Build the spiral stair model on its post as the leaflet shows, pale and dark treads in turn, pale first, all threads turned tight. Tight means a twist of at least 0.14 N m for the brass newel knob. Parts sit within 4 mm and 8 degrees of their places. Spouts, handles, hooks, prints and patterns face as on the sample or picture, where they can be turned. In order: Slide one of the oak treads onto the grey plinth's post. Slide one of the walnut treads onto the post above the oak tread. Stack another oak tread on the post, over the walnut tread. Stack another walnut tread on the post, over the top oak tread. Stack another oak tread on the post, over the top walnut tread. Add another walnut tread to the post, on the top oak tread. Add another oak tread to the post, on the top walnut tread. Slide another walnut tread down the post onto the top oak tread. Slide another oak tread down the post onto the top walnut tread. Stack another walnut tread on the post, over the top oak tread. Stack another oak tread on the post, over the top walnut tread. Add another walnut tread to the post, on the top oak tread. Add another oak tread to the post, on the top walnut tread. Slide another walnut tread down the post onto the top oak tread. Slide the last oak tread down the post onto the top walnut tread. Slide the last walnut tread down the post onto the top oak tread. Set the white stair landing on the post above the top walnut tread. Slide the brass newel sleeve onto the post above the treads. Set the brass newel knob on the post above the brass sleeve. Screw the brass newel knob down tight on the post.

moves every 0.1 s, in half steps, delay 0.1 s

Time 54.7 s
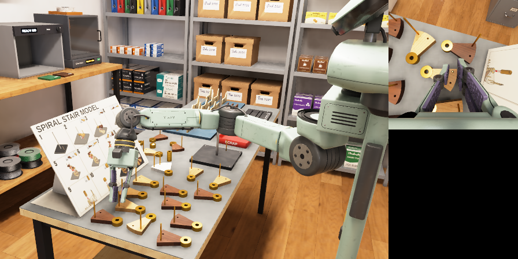C519 R445637475495587450401500510018e534591532

R500498500500500500482
hold
R500500500
hold
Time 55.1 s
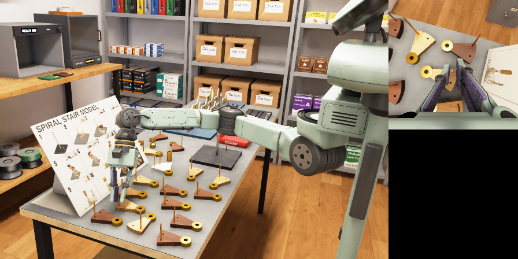C519 R445637475495587450401500510006e534591532

hold
hold
hold
hold
R500486500
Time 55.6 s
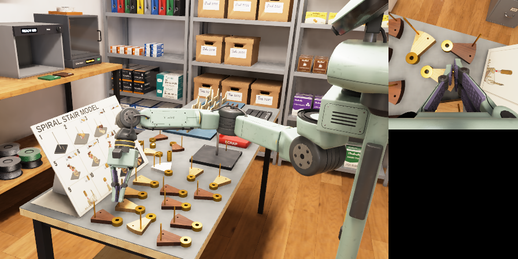C519 R445637475495587450401500510003e534591532

R502472502500502500500
R512452513500508500500
R523436527500516500500
R538426544500526500500e558458534
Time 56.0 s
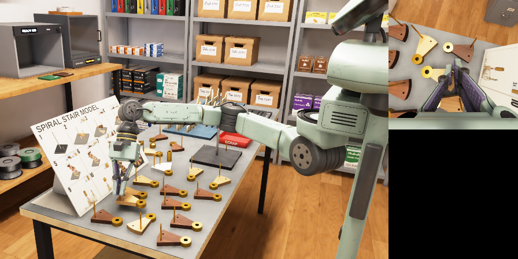C519 R448627478491587451401500516003e538586535

R551426553500532500500e582456541
R558430556498534498500e590460538
R562428559498534498500e593462533
R562432559498534498500e591462524
